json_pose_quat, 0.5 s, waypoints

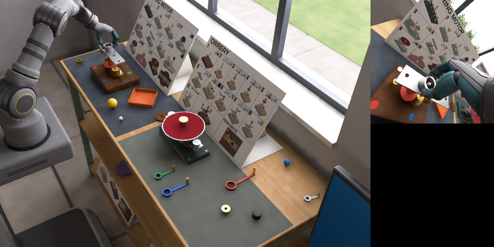R 491 322 151, 0 -9 -100, 97 -24 2, 29, tips 13 18 105, 20 59 105, 5 60 105. Base. Camera -8 -1118 1043, 39 64 -66, 86 -52 0
{"arm": {"position": [0.491, 0.322, 0.151], "rotation": [0.035, 0.786, 0.616, -0.030], "gripper": 0.029, "thumb": [0.013, 0.018, 0.105], "index": [0.020, 0.059, 0.105], "middle": [0.005, 0.060, 0.105]}, "base": [0.000, 0.000, 0.000]}

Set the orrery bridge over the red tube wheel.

{"arm": {"position": [0.491, 0.322, 0.141], "rotation": [0.020, 0.759, 0.650, -0.032], "gripper": 0.014, "thumb": [0.015, 0.036, 0.100], "index": [0.019, 0.050, 0.103], "middle": [0.005, 0.052, 0.102]}, "base": [0.000, 0.001, 0.000]}
